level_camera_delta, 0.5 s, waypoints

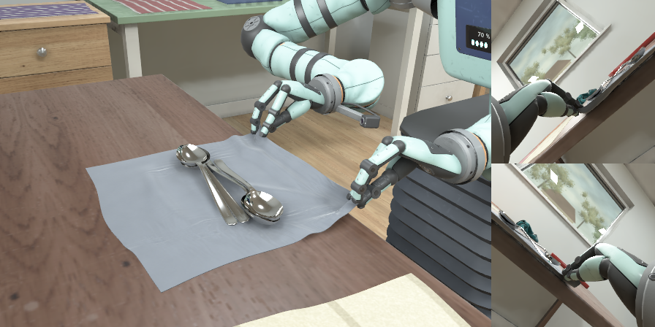R 27 271 664, -66 63 -41, -56 -78 -28, 0, tips 12 36 105, 20 38 104, 3 41 107. L 132 272 466, -71 63 -32, 55 78 29, 0, tips 8 -42 104, 20 -41 105, 3 -54 104. Base. Camera 290, 0 44 90, 100 -1 0

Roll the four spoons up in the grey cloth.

R505512504495500512500t502518493i496492496m501492496 L504510502493500512500t507487496i496511495m500502500
